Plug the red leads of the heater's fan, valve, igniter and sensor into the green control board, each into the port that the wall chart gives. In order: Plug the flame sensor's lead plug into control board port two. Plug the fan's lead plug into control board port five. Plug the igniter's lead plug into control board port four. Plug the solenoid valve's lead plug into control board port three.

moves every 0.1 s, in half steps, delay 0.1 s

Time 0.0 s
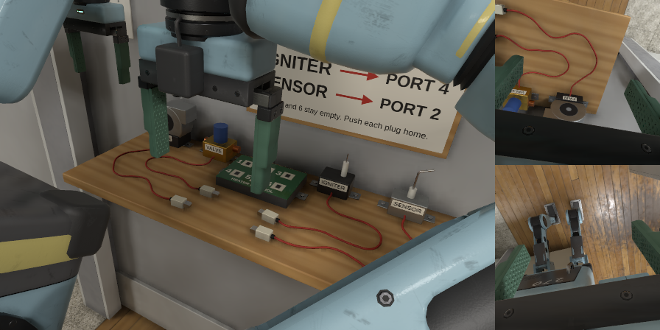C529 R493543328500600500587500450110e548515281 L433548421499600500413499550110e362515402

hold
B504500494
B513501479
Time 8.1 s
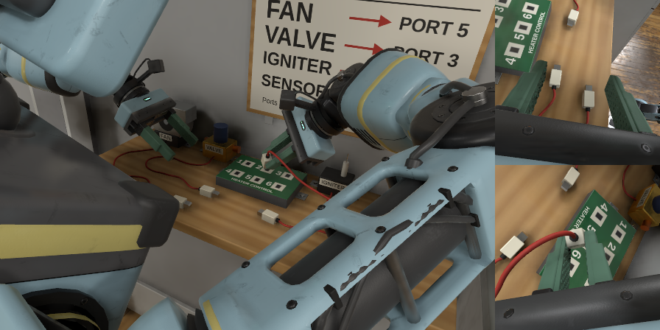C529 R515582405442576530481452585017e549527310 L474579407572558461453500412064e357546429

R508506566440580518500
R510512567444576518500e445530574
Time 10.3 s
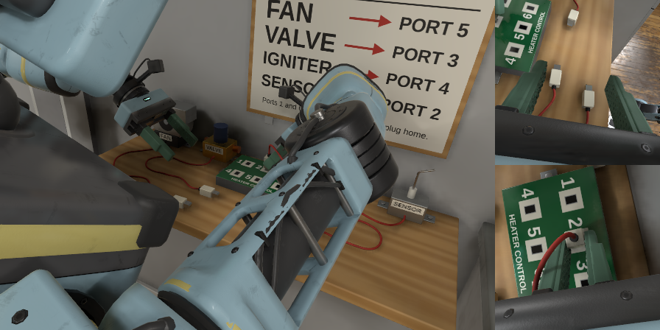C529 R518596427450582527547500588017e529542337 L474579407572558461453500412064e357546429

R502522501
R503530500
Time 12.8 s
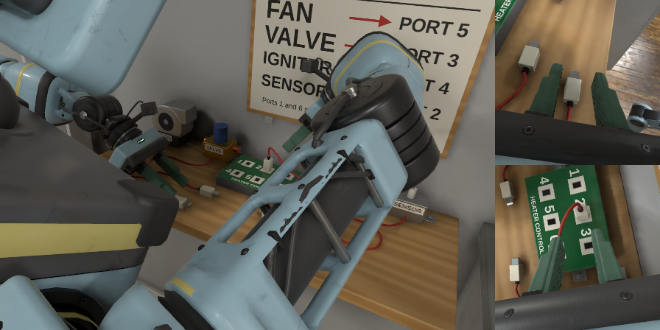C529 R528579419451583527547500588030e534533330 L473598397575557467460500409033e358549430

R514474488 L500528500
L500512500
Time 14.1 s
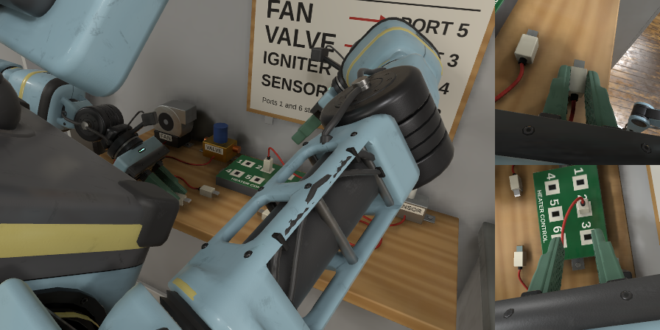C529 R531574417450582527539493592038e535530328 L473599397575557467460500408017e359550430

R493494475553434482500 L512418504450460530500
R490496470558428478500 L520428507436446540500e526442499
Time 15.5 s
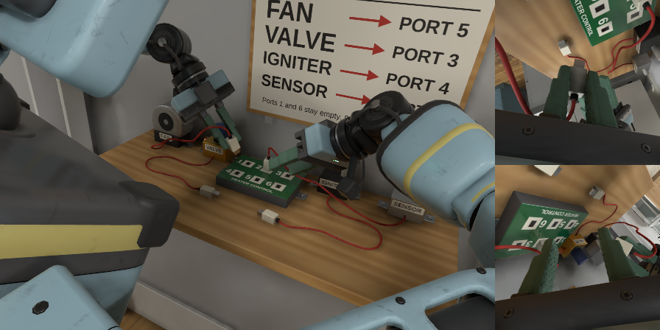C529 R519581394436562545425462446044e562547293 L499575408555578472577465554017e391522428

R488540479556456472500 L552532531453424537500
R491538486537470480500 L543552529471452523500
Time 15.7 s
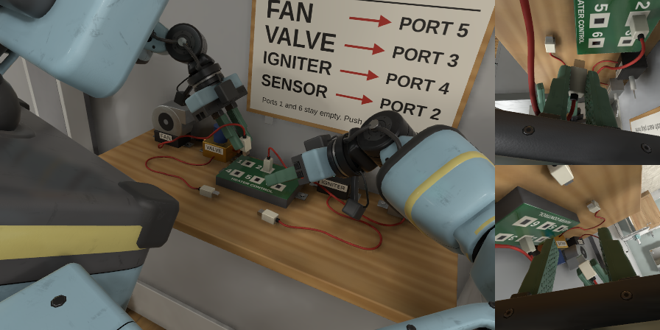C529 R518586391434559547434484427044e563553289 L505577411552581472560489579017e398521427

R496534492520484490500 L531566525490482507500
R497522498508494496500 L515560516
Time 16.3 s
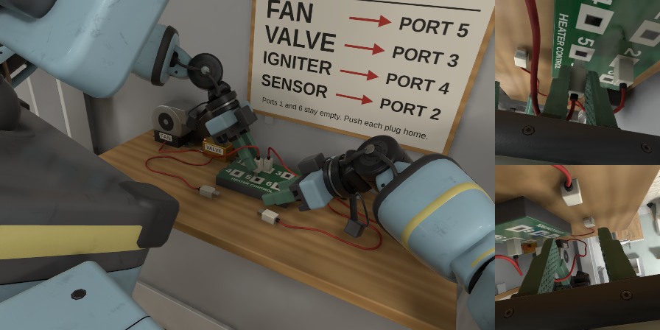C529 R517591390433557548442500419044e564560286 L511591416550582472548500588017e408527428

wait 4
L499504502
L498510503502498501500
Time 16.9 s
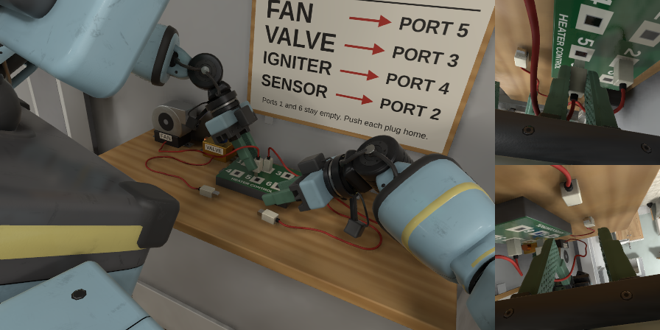C529 R517591390433557548442500419044e564560286 L510591416550582472548500588017e408527428

L502514501
L504512498
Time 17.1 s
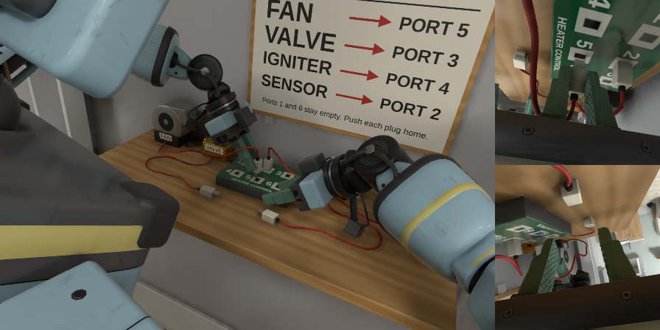C529 R517591390433557548442500419044e564560286 L510592416550582473548500588017e408527428

L504514498
L501514498
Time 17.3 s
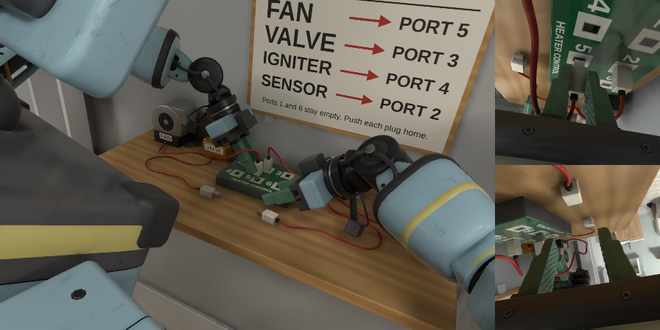C529 R517591390433557548442500419044e564560286 L511593416550582474547500588017e409528428

L500510500
hold
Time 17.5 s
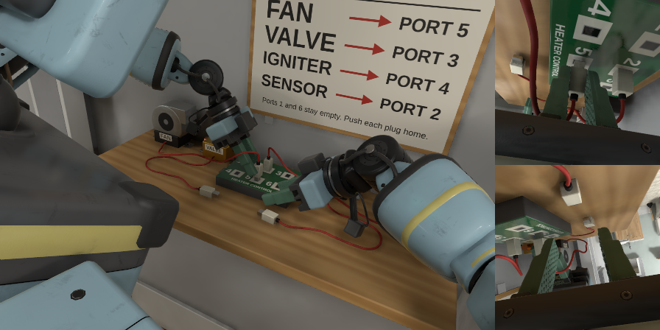C529 R517591390433557548442500419044e564560286 L511594416550582474547499588017e409528428

L500506500499500502500
hold
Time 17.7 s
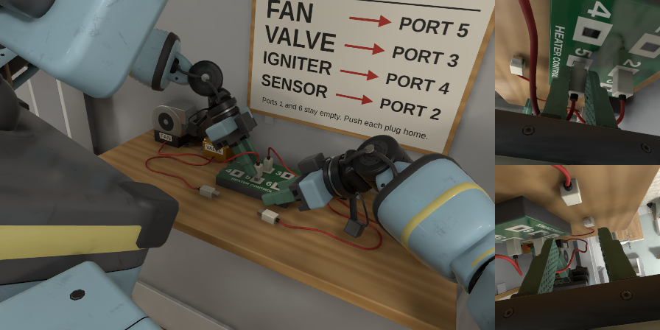C529 R517591390433557548442500419044e564560286 L511595416550582473547499588017e409528428

hold
L500516500
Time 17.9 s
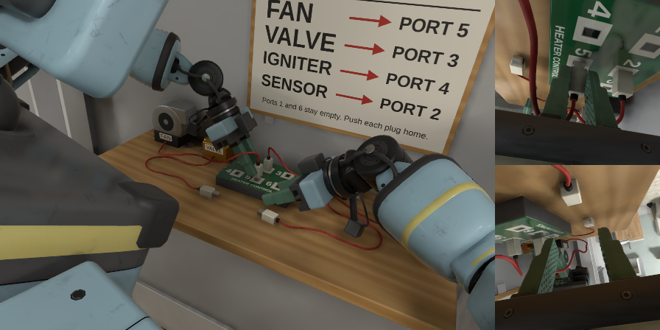C529 R517591390433557548442500419044e564560286 L511595416550582473547500588017e409529428

L500524500
L500528500
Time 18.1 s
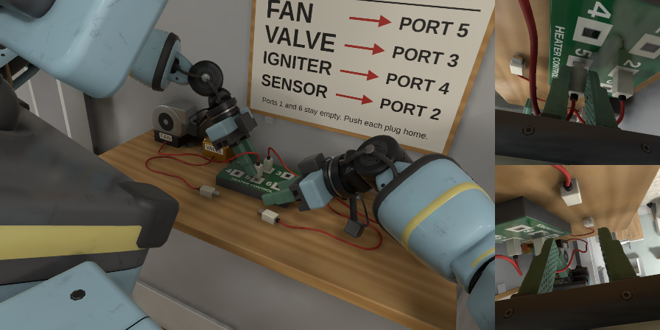C529 R517591390433557548442500419044e564560286 L511595416550582473547500588017e409529428

L500532500
L500530500
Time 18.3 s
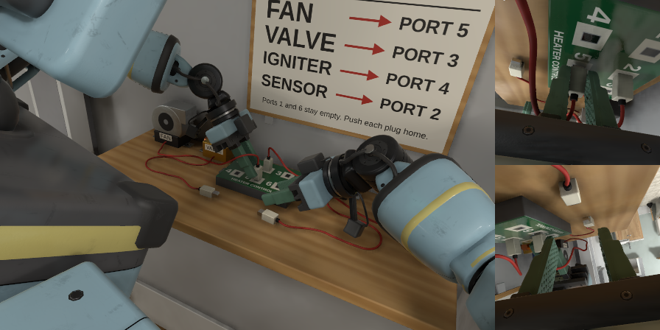C529 R517591389433557548442500419044e564560286 L511596416551582473547499588017e409530429

hold
L500516500
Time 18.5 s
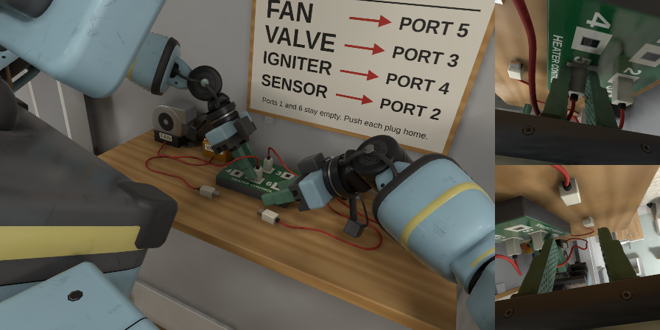C529 R517591389433557548442500419044e564560286 L511597416551582473547499588017e409530429

L500506500
L500500500
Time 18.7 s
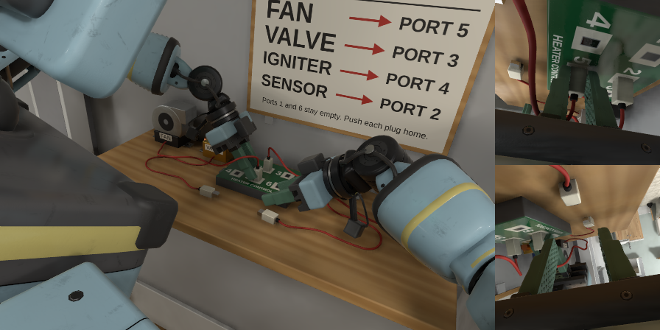C529 R517591390433557548442500419044e564560286 L511597416551582473547500588017e409530429

L500494500
hold
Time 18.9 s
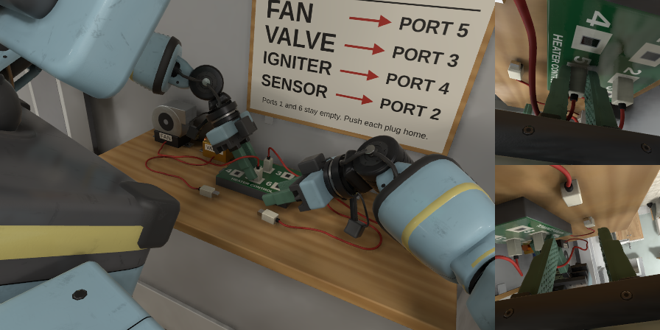C529 R517591390433557548442500419044e564560286 L511597416550582473547500588017e409530428

hold
L500500500
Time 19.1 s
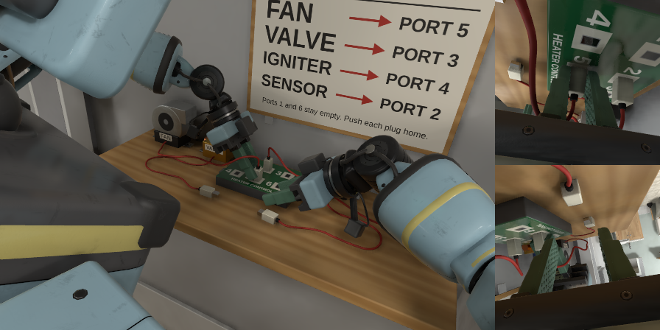C529 R517591390433557548442500419044e564560286 L511597416550583473547500588017e410529428

R500500500
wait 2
R500500500500500500496 L498500499500500500513
hold
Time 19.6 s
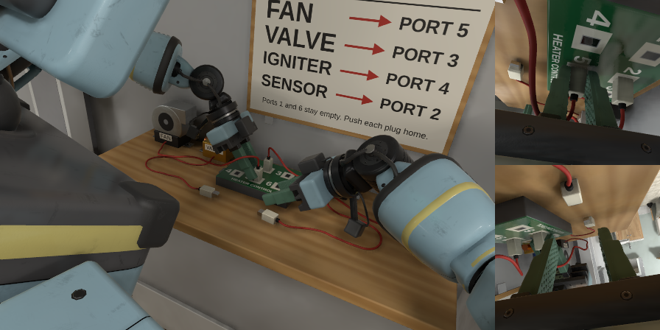C529 R517591390433557548442500419044e564560286 L511597416550583473547500588017e410529428

hold
hold
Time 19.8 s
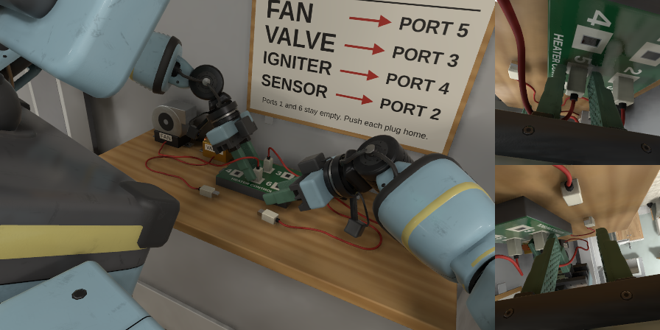C529 R517591390433557548442500419040e564560286 L511597416550583473547500588030e410529428

R498506499500500500493 L496494502
R496522499 L488480506
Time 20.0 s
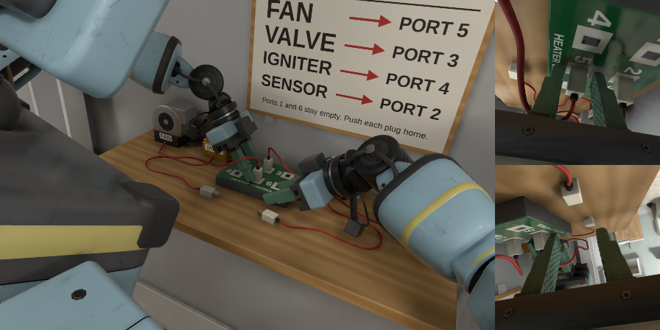C529 R517591390433557548442500419040e564560286 L511597416550583473547500588030e410529428

R494536498 L476460509
R494544498500498500500 L460440513
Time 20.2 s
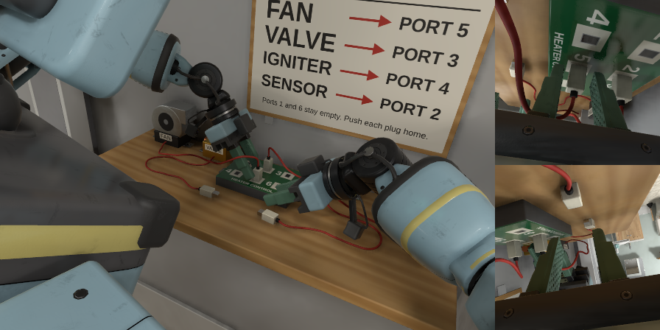C529 R517593390434557548442500419033e564561286 L510595416550583473547500588030e408528428

R497542498 L453426517
R498532499 L453426517
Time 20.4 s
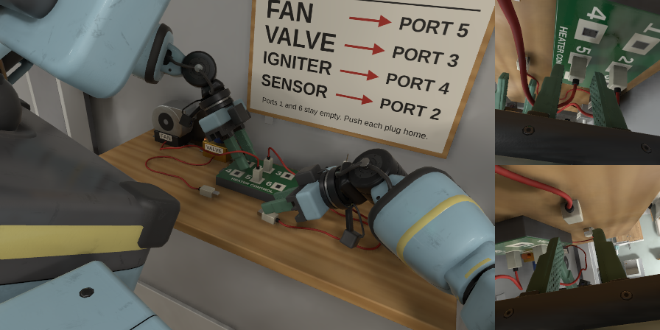C529 R516598389433557547442500418033e564563286 L506589418550583473547500588030e403526428

R500520500 L459436515
R502510501 L470454510
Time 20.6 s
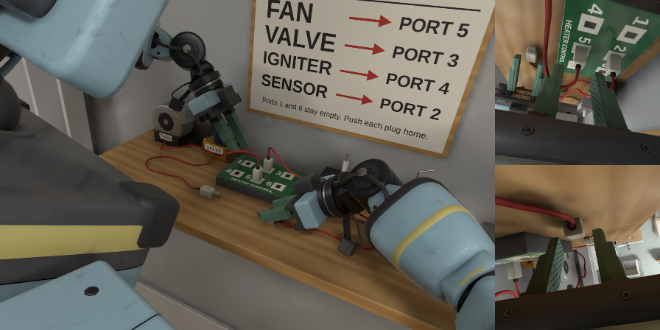C529 R516602389433557547442500418033e564565286 L500580420550582473547500588030e397523428

R500506500 L480470507
R500502500
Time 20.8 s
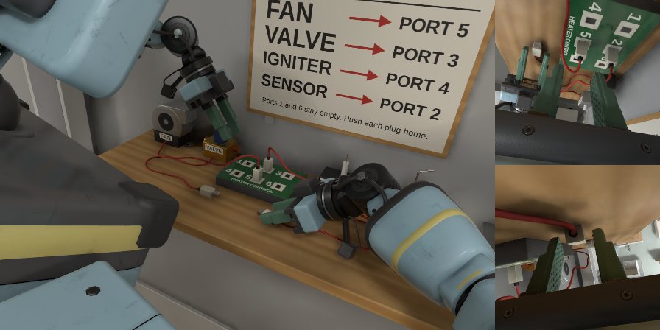C529 R516603389433557547442500418033e563566286 L497575421550582473547500588030e393521428

hold
R500500500500500500467
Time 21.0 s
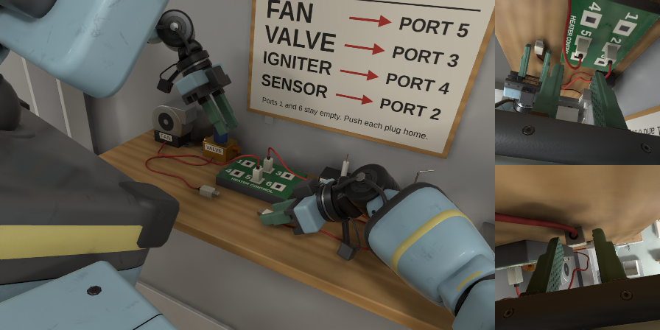C529 R516603389433557547442500418033e563566286 L495573421550582473547500588030e392521428

R500500500 L500500500
hold
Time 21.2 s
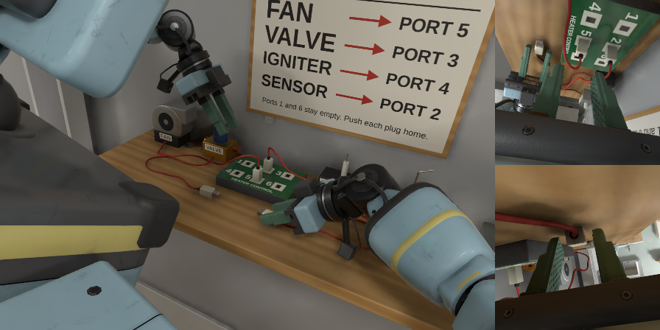C529 R516603389433557547442500418025e563566286 L496573421550583473548500588030e392521428

hold
hold
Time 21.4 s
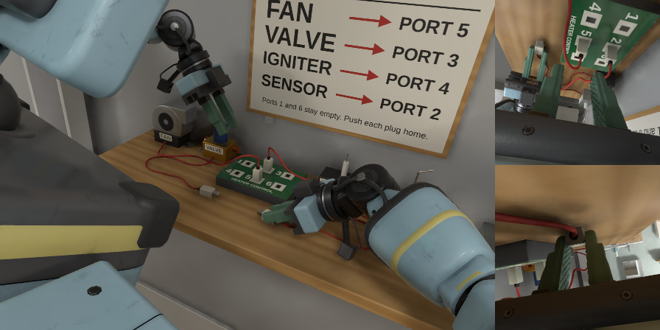C529 R516603389433557547442500418017e563566286 L495573421550583473548500588030e392521428

hold
R500472500 L496494502512518491514
R499444502496504502500 L490490503523538482500
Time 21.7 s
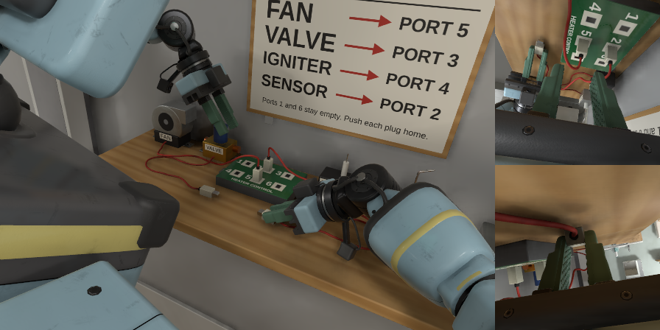C529 R516603389433557547442500418017e563566286 L495573421550583473548500588030e392521428

R498424506473520513500 L483490500533556472500
R494418511448540526500e497424520 L481494496542570467500
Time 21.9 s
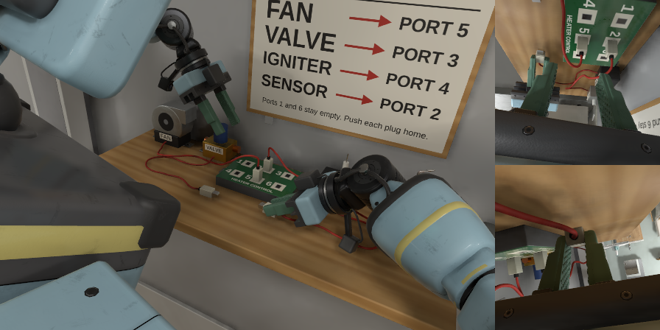C529 R516597389433557548441499419017e564563286 L495572421551582473559490580044e390522429

R491428518433552533500e491414528 L478496496547574463500
R489446524429560535500 L478500493550574462500
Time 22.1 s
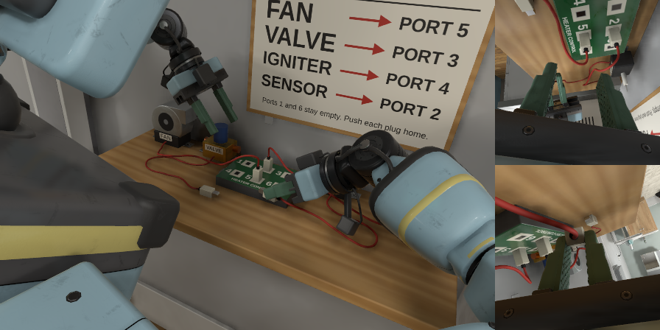C529 R515589391434560546432479430017e564556288 L493571421554579472574470560044e386526430

R489462529427564535500 L478504493551572461500
R488468533427566535500 L479504492553570459500e461534506
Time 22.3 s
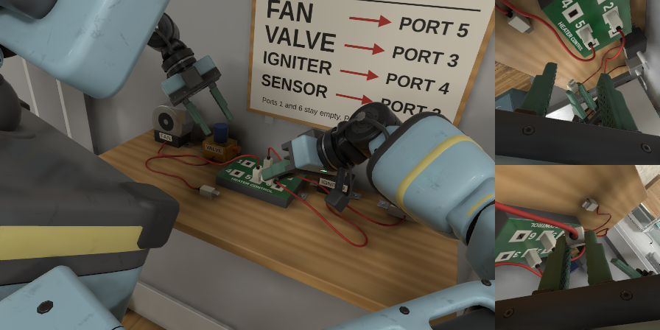C529 R514583393436564544423454455017e562547292 L490571420557577471582451530044e382531431

R485476536429568535500 L479506492554570460500
R483482540431570533500 L477508491556568462500
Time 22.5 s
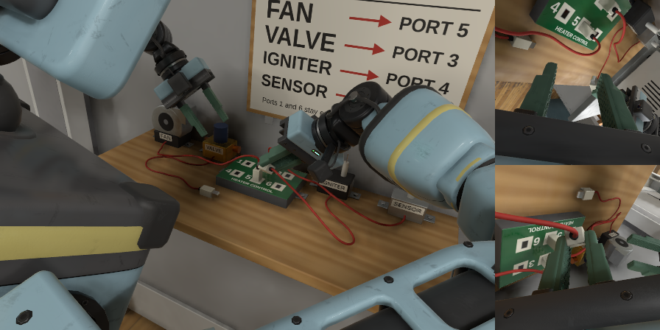C529 R513579397438567541424436490017e559541297 L488572419560574470577436498044e377534432

R483486540430570530500 L477510491557566460500
R482488541430572530500e451444556 L479512492558566458500
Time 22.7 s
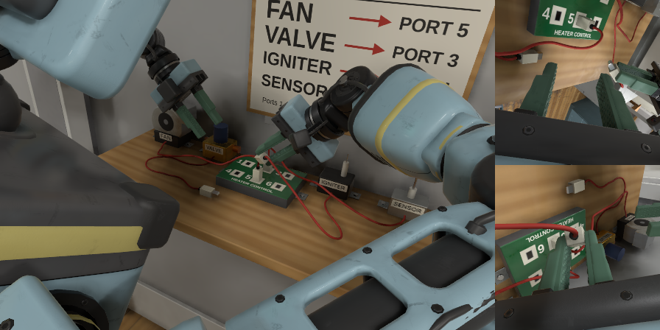C529 R512577401440570539434429526017e556535302 L485573418563571469562430466044e374538433

R482492544433574527500 L479514492560564460500
R482496544434576526500 L477516491561564458500
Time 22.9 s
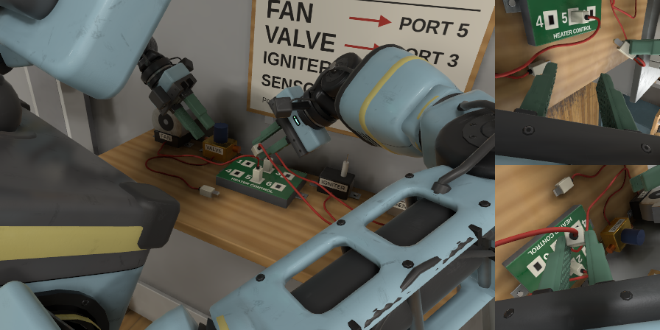C529 R509576407443574535460437567017e548526312 L482574417566567467533435432044e368545433

R482500544434578526500 L479520492562562456500
R483506547437580525500 L480522493561558458500e468530493
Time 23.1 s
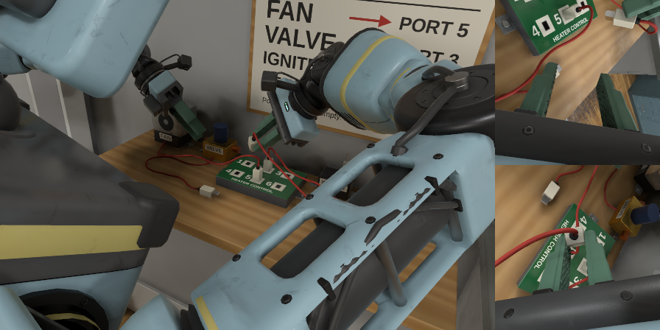C529 R507575411445577532487454588017e541523318 L480576416569564466505449414044e364549432

R483518547439580522500 L483524493559554461500e470524493
R482530541443576520500 L486528492553546465500
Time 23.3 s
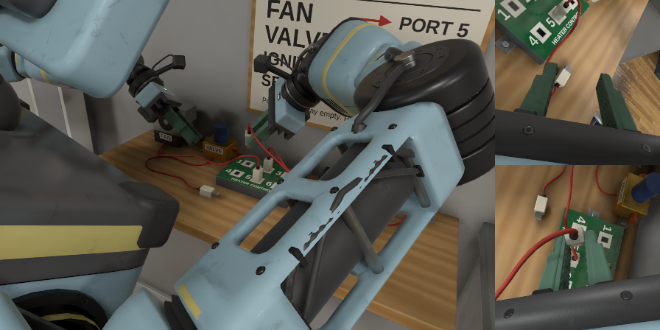C529 R506576415447579531511471595017e538523321 L478578416571562466485465407044e363550432

R483552530463550513500 L489530494539532474500
R486568515485520504500 L494524498524520485500
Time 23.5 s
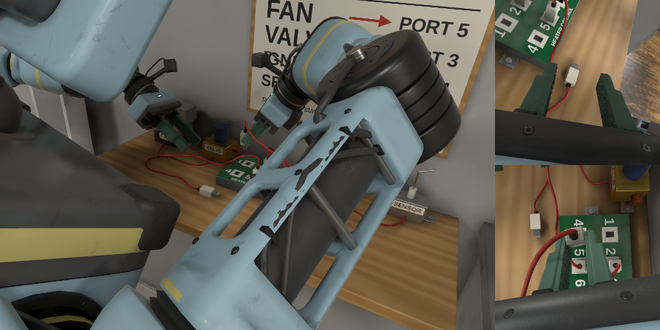C529 R503580421450582528544496590017e530524329 L477582415573558465462492408044e359554431

R492562501 L498516499
R496542495 L501506498502502497500
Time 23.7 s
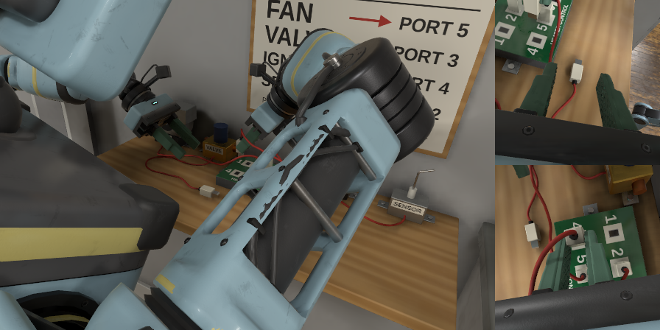C529 R502586422451583527547500588017e530526330 L476584415574558464457499410044e359555431

R496522495
L500500500500500500500
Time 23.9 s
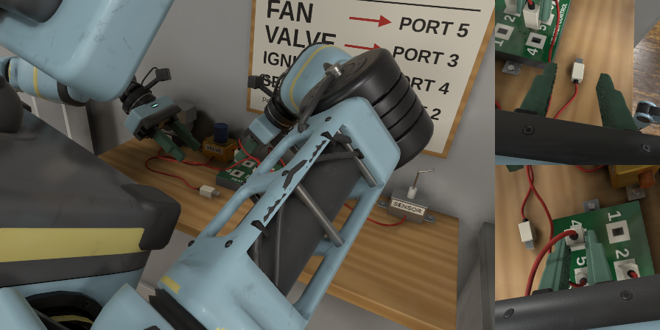C529 R502591421451583527547500588017e531528331 L476585414574557464456500410044e358556430

hold
hold
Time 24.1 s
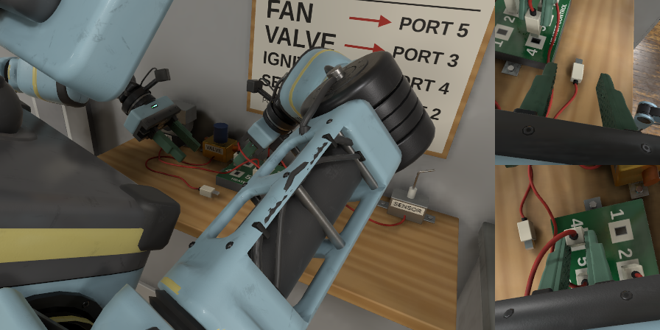C529 R501592421451583527547499588017e531528331 L476585414574557464456500410044e358556430

R501500498
hold
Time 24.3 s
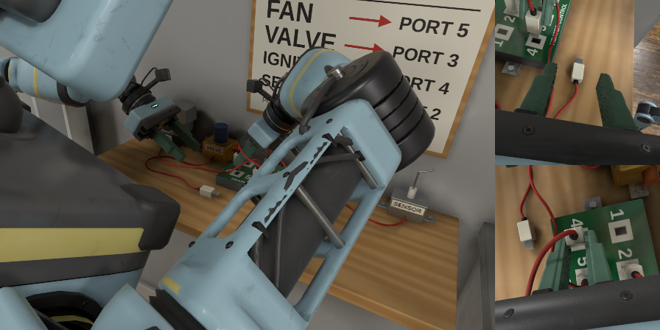C529 R502592421451583527547500588017e531528330 L476585414574557464456500410044e358556430

R501506498500500503500
R500512500
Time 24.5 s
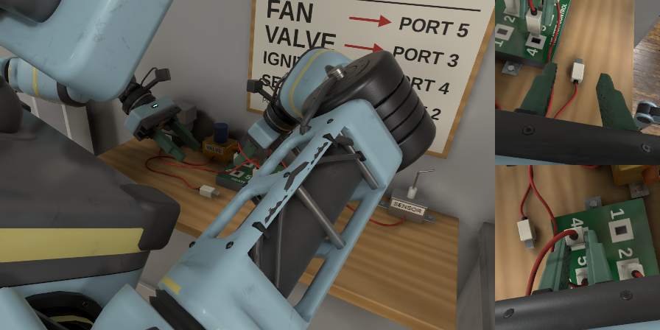C529 R502592421451583527547499588017e531528330 L476585414574557464456500410044e358556430

R499514502 L500500500
R496512502
